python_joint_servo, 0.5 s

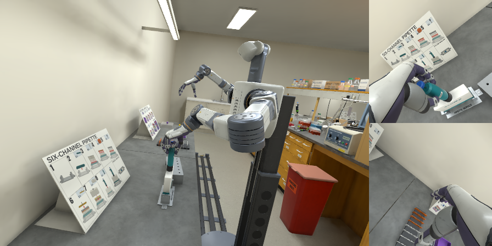R joints 82 103 -51 129 -86 80 -151, 375 -409 462, 0 0 -100, 100 0 0, 96, tips 15 -12 123, 21 106 124, 4 106 125, -13 107 122, -28 104 102. L joints 70 62 -86 138 36 -77 79, 443 187 236, 3 -2 -100, -100 4 -3, 25, tips 15 -26 124, 24 -66 125, 6 -66 125, -10 -40 66, -21 -39 60. Torso joints 805. Base. Camera 434 1026 565, -4 -98 -22, -99 2 12
right.servo_j([1.436, 1.794, -0.891, 2.251, -1.504, 1.405, -2.634])
right.gripper.move(0.096)
right.move_thumb(0.015, -0.012, 0.123)
right.move_index(0.021, 0.106, 0.124)
right.move_middle(0.004, 0.106, 0.125)
right.move_ring(-0.013, 0.107, 0.122)
right.move_little(-0.028, 0.104, 0.102)
left.servo_j([1.221, 1.076, -1.501, 2.402, 0.629, -1.349, 1.376])
left.gripper.move(0.025)
left.move_thumb(0.015, -0.026, 0.124)
left.move_index(0.024, -0.066, 0.125)
left.move_middle(0.006, -0.066, 0.125)
left.move_ring(-0.010, -0.040, 0.066)
left.move_little(-0.021, -0.039, 0.060)
torso.move(0.805)
base.move(0.000, 0.000, 0.000)

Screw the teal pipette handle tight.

right.servo_j([1.436, 1.792, -0.891, 2.250, -1.504, 1.405, -2.633])
left.servo_j([1.221, 1.083, -1.504, 2.398, 0.635, -1.327, 1.350])
left.gripper.move(0.007)
left.move_thumb(0.016, -0.042, 0.120)
left.move_index(0.023, -0.060, 0.124)
left.move_middle(0.006, -0.059, 0.122)
left.move_ring(-0.010, -0.040, 0.062)
left.move_little(-0.020, -0.039, 0.056)
